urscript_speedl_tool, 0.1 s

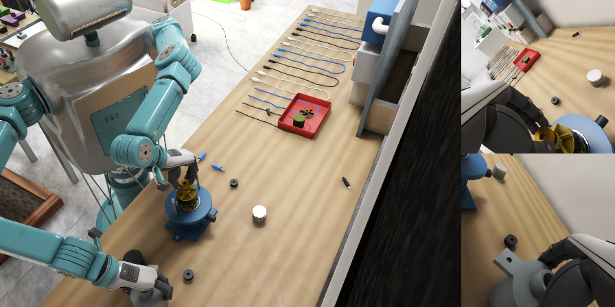R -226 856 352, 0 100 0, 100 0 -5, 72, tips 15 4 125, 22 90 126, 4 91 125. L -143 746 593, 0 100 -1, -65 0 -76, 20, tips 15 -29 124, 22 -62 126, 4 -64 125. Camera 920, -2 73 68, 100 3 0

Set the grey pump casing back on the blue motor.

speedl(in_tool([0.000, 0.000, 0.000, 0.00, 0.00, 0.00]), a=5) # right
rq_move(105) # right
set_thumb([0.000, 0.000, 0.000]) # right
set_index([0.000, 0.000, 0.000]) # right
set_middle([0.000, 0.000, 0.000]) # right
speedl(in_tool([0.000, 0.000, 0.000, 0.00, 0.00, 0.00]), a=5) # left
rq_move(244) # left
set_thumb([0.000, 0.000, 0.000]) # left
set_index([0.000, 0.000, 0.000]) # left
set_middle([0.000, 0.000, 0.000]) # left
